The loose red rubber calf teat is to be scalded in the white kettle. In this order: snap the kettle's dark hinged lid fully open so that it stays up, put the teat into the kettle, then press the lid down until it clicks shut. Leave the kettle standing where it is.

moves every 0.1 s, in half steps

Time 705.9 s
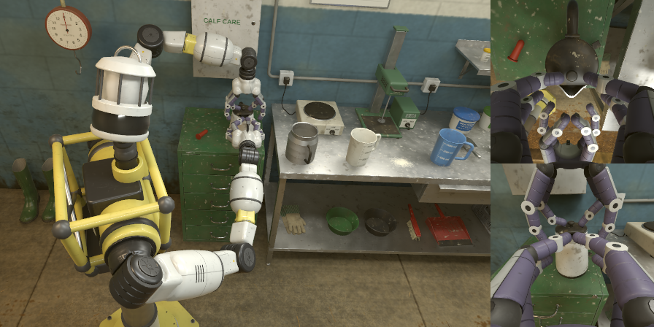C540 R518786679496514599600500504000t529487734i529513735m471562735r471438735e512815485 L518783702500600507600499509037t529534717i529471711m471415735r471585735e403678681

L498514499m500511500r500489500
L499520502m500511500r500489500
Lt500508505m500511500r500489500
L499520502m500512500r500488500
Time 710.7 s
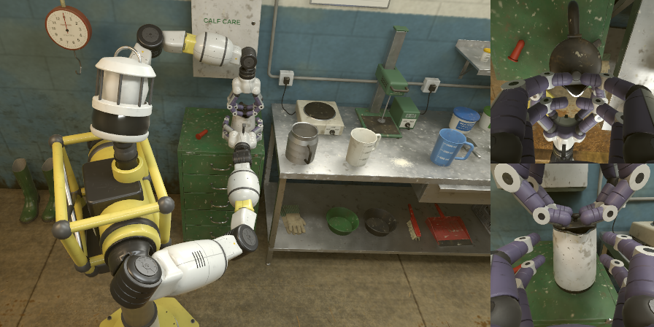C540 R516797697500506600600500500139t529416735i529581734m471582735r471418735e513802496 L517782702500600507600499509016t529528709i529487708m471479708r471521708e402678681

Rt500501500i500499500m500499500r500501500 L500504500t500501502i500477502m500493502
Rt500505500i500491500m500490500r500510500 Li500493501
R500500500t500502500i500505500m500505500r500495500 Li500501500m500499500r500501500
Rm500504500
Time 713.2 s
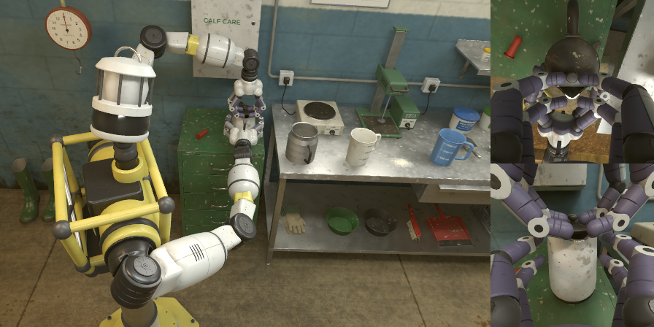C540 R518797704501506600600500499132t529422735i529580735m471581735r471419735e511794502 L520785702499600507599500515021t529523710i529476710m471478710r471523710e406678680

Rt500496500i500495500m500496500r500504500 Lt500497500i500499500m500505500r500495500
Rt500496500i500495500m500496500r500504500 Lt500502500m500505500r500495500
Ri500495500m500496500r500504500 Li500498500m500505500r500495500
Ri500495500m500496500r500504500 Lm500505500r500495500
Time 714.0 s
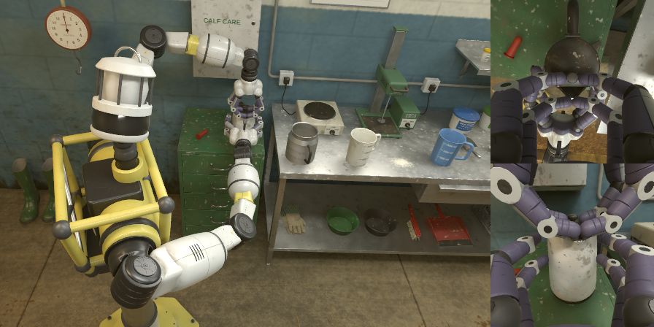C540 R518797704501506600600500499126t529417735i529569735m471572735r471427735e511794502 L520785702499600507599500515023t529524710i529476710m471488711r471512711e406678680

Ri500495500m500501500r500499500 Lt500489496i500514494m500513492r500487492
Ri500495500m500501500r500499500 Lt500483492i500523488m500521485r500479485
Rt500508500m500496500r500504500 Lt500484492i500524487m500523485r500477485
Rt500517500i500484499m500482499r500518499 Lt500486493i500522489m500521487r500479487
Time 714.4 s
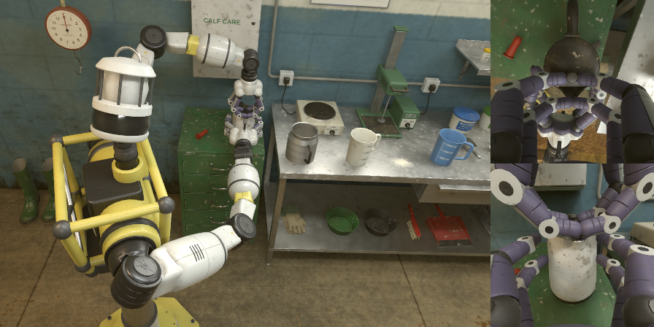C540 R518797704501506600600500499121t529419735i529565735m471572735r471427735e511794502 L520785702499600507599500515016t529520709i529478709m471491709r471510709e406679680

Rt500526498i500469495m500467496r500533496 Lt500489495i500517492m500516491r500484491
Rt500528497i500459492m500458493r500544493 Lt500493497i500512495m500511494r500489494
Rm500459493r500545493 Lt500494498i500511496m500510495r500490495
Ri500461492 Lt500493497i500512495m500511494r500489494
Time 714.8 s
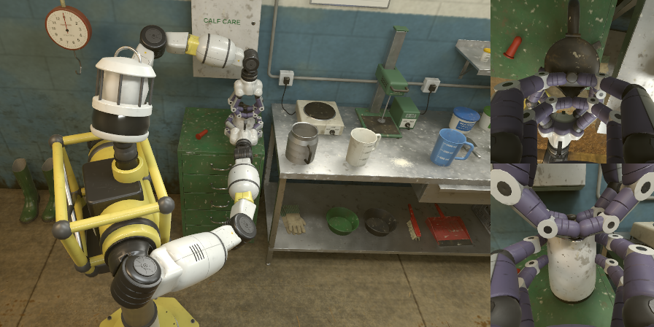C540 R518797704501506600600501499102t529433734i529561735m471567735r471429734e511794502 L520785702499600507599500515016t529520709i529478709m471491709r471510709e406678680

hold
Rr500542493 Lt500490495i500516492m500515492r500485492
L501498503t500489494i500519490m500517490r500483490
Rm500462493 L499496506t500487493i500521489m500520488r500480488
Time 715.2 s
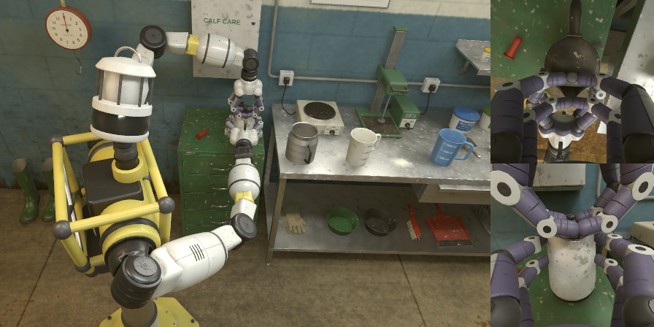C540 R518797704501506600600501499099t529435734i529559735m471565735r471430735e512794502 L520785703499600507599500515016t529520709i529478710m471491709r471510709e406679680

L499490508t500486492i500523487m500522486r500478486
L500486511t500485492i500525486m500523486r500477486
L500482511502498501500
L501478512
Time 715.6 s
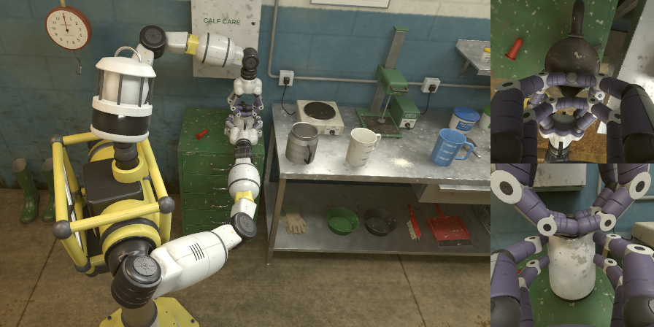C540 R518797704501506600600501499094t530437734i529556735m471563735r471432734e512793503 L519784704499600506599500515016t529519710i529478710m471491709r471510709e405679681

Ri500467492 L501474512506500501500
R498502499 L501480513510500502500
L500478515516500503500e502492495
L498474519521500503500e501498498
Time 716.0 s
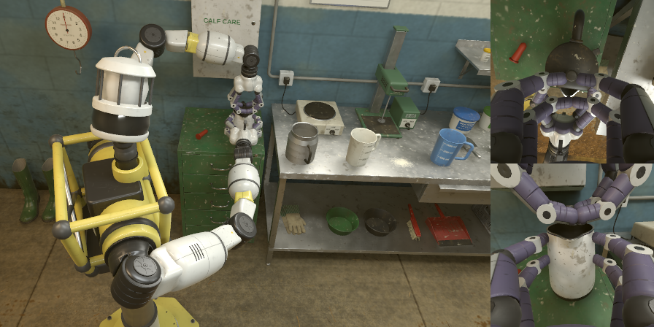C540 R518797704501506600600501499093t530437734i529556734m471562734r471433734e511794503 L519780706498599510599500515015t529518709i529478710m471491709r471510709e405677679

L498474523524500504500e502494495
L498476525524500504500e505492494
R501502498 L498480525523500504500e503498499
L495486526521500503500t501489493i500519490m500518489r500481489e503498499
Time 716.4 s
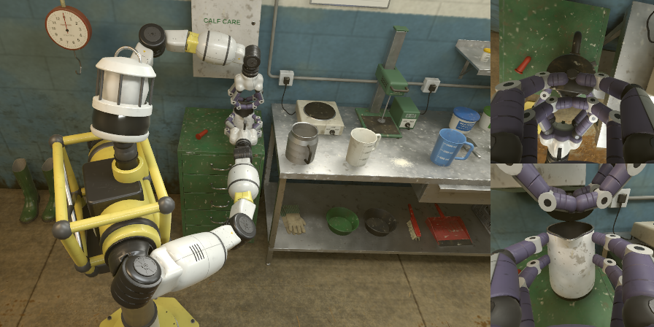C540 R518797704501506600600501499092t530437734i529555734m471561734r471433734e511794503 L519774712496596527599500515013t529519710i529480709m471491709r471510709e406676679

L496492518i500517491r500482489
Lt500487492i500519490m500520487r500479487
Rm500467493 Lt500485491i500522488m500523486r500477486
hold
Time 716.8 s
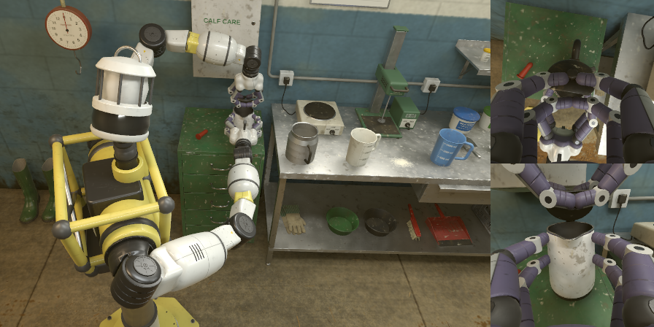C540 R518797705501506600600501499092t530437734i529555734m471561734r471433734e511794503 L518773714495595531599500515013t529519710i529480709m471491709r471510709e406676679

R500500500500500500500
hold
Ri500470493
hold
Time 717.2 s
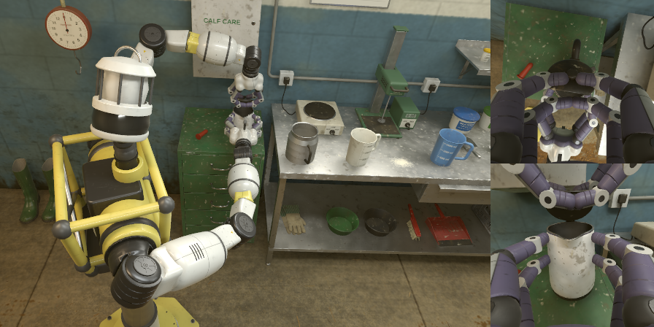C540 R518797705501506600600502499091t529437734i529554734m471561734r471433734e511794503 L518773714495595531599500515013t530519710i529481709m471491709r471510709e406676679

R500500500500500500500 L497502501
Rm500468494
Lm500522486r500478486
Lm500521486r500479486
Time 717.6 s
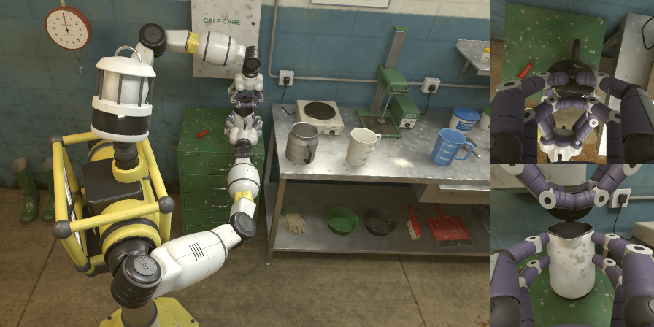C540 R518797705501506600600502499091t529437734i529554734m471560734r471433734e511793503 L518773714495595532599500515013t530519710i529481709m471491709r471510709e406676679

Rt500515498i500471493m500469494r500537493 Lt500486491i500520488m500519486r500480486
R499500497t500507499i500486497m500485498r500518498 L496498509504502500500t500493496i500510495m500508494r500492494
R500502496499500497500t500499500i500501500m500501500r500499500 L495494522506508501500t500501500i500500501m500497500r500503500
Rt500497500i500503500m500502500r500497500 L494490532509514500500t500502500i500498500m500494501r500506501
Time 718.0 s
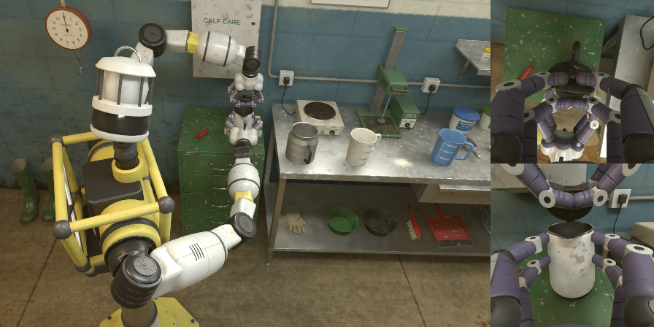C540 R518797704501506600600501499091t529438734i529554734m471560734r471433734e511793503 L518772716495594534599501512014t530520710i529480710m471490709r471511709e406676679

R499504497t500495500i500505500m500505500r500495500 L494490537512516499500t500504500i500496500m500492501r500508501
R498502490t500488500i500520500m500514500r500488500 L496490538513516499500t500511500i500488500m500481501r500518501
R498498475t500478500i500530500m500524500r500477500 L496486533515512500500t500519500i500477508m500477501r500523501
R502496457t500467500i500538500m500533500r500469500 L498482530518506499500t500514500i500484504r500518501
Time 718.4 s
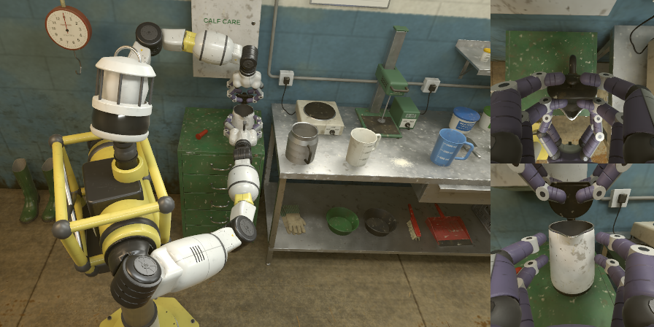C540 R517797702501507600600500499121t529425734i529571734m471573734r471421735e512797500 L517770724499591543600501501037t530531711i529469711m471473710r471527710e402675679

R502496442t500465500i500538500m500533500r500467500 L499478528522502499500t500505500i500495499m500490500e494496499
R500494426t500471500i500532500m500528501r500478500 L501474527522500499500t500497500i500504496m500497500r500502500e497508507
R500492412i500520500m500520500r500484499 L500476524520500500500e499508506
R499486403t500493501i500509500m500512500 L500470515513500501500m500501500e501498498
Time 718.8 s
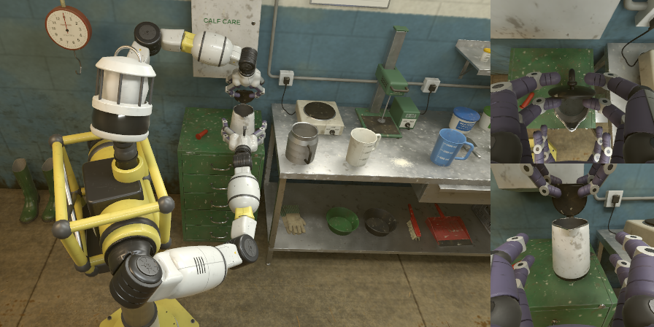C540 R518797689502507600600500498199t529387734i529612735m471609735r471389735e515811487 L517765730500584554600499500046t530536711i529464711m471463710r471537711e400675680

R498480401 L501464498506500501500r500499500
R499478403t500499500i500501500 L502464477
R497478413503496499500 L501474459m500501500
R498480422 L501486448m500501500r500499500e505492494
